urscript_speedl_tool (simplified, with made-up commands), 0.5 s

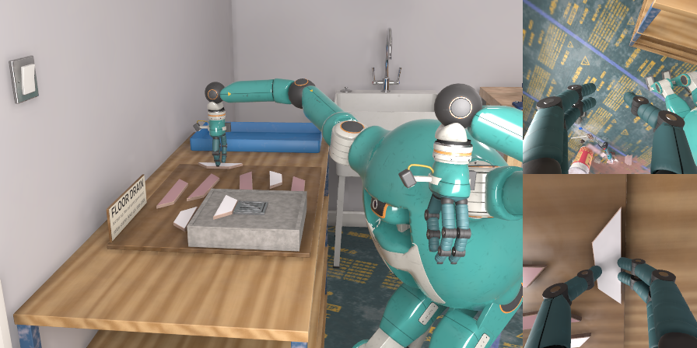R -157 591 1973, 1 100 0, 14 0 99, 22, tips 0 -20 145, 12 19 147, -12 19 147. L 288 429 899, -8 99 -13, -9 12 99, 39, tips 0 29 145, 12 -28 147, -12 -28 147. Base. Camera 628, -1 31 95, 100 2 0

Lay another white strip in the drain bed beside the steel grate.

right: speedl(in_tool([-0.036, -0.080, -0.079, -0.17, 0.26, 0.00]), a=5)
right: rq_move(241)
right: set_thumb([0.000, 0.000, 0.000])
right: set_index([0.000, 0.000, 0.000])
right: set_middle([0.000, 0.000, 0.000])
left: speedl(in_tool([0.000, 0.000, 0.000, 0.00, 0.00, 0.00]), a=5)
left: rq_move(176)
left: set_thumb([0.000, 0.000, 0.000])
left: set_index([0.000, 0.000, 0.000])
left: set_middle([0.000, 0.000, 0.000])
set_base([0.000, 0.000, 0.000])
